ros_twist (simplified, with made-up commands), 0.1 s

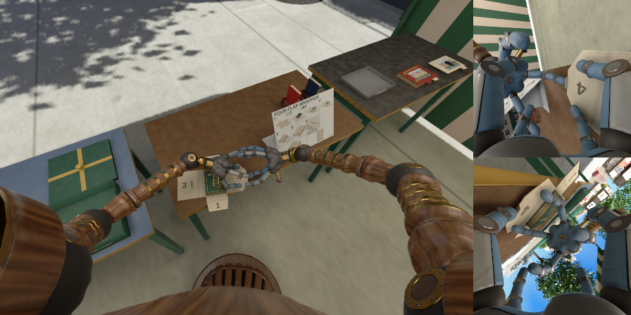R 608 6 111, -17 95 -27, -5 27 96, 181, tips 0 -101 179, 99 0 179, 0 99 179, -100 0 179. L 600 18 67, 15 -86 -49, -76 21 -62, 131, tips 0 76 179, 75 0 179, 0 -75 179, -76 0 179. Base. Camera 108 6 948, 55 5 -84, 9 -100 0

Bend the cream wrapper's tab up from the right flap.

right_twist: {linear: {x: -0.005, y: 0.014, z: -0.001}, angular: {x: 0.00, y: 0.00, z: 0.00}}
right_gripper: {position: 0.180}
right_thumb: {thumb_x: 0.000, thumb_y: 0.000, thumb_z: 0.000}
right_index: {index_x: 0.000, index_y: 0.000, index_z: 0.000}
right_middle: {middle_x: 0.000, middle_y: 0.000, middle_z: 0.000}
right_ring: {ring_x: 0.000, ring_y: 0.000, ring_z: 0.000}
left_twist: {linear: {x: 0.003, y: -0.007, z: -0.027}, angular: {x: 0.00, y: 0.00, z: 0.00}}
left_gripper: {position: 0.132}
left_thumb: {thumb_x: 0.000, thumb_y: 0.000, thumb_z: 0.000}
left_index: {index_x: 0.000, index_y: 0.000, index_z: 0.000}
left_middle: {middle_x: 0.000, middle_y: 0.000, middle_z: 0.000}
left_ring: {ring_x: 0.000, ring_y: 0.000, ring_z: 0.000}
cmd_vel: {linear: {x: 0.000, y: 0.000}, angular: {z: 0.00}}
